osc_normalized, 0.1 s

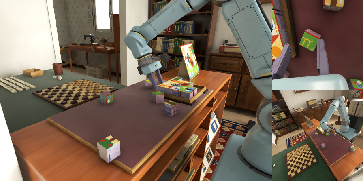R 465 50 97, -44 -7 -90, -15 99 0, 52. Base. Camera 125 609 309, 58 -74 -34, -78 -62 0

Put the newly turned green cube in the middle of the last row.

[0.017, -0.007, -0.001, -0.015, -0.141, -0.209, -0.44, 0.000, 0.000, 0.000]
